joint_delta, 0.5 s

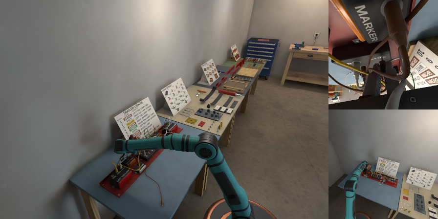R joints 18 24 84 -44 89 113, 752 -381 886, -41 -59 -69, 83 -56 -1, 11. Base. Camera 584 721 1859, -2 -87 -49, -100 4 -1

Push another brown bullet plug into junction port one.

R500505510501490509489 B500500500
